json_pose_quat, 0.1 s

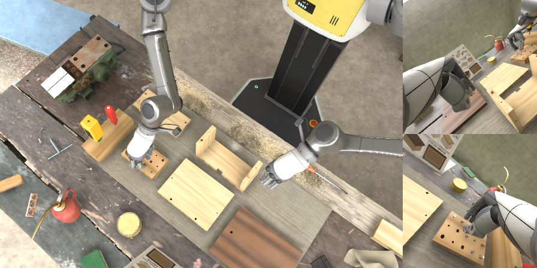R 782 -204 885, 0 0 -100, 100 -1 0, 14, tips 16 35 135, 26 65 136, 7 66 136, -11 44 71. L 623 163 1003, 29 -18 -94, -91 25 -33, 0, tips 23 -48 87, 19 -52 135, 6 -47 80, -11 -43 72. Base. Camera 999 182 2055, -33 -23 -92, -61 79 2
{"right": {"position": [0.782, -0.204, 0.885], "rotation": [0.001, 0.710, 0.704, 0.000], "gripper": 0.014, "thumb": [0.016, 0.035, 0.135], "index": [0.026, 0.065, 0.136], "middle": [0.007, 0.066, 0.136], "ring": [-0.011, 0.044, 0.071]}, "left": {"position": [0.623, 0.163, 1.003], "rotation": [0.064, -0.592, 0.787, -0.162], "gripper": 0.000, "thumb": [0.023, -0.048, 0.087], "index": [0.019, -0.052, 0.135], "middle": [0.006, -0.047, 0.080], "ring": [-0.011, -0.043, 0.072]}, "base": [0.000, 0.000, 0.000]}

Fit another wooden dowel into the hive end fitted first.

{"right": {"position": [0.792, -0.198, 0.875], "rotation": [0.000, 0.710, 0.704, 0.000], "gripper": 0.015, "index": [0.025, 0.065, 0.136]}, "left": {"index": [0.019, -0.052, 0.134]}}
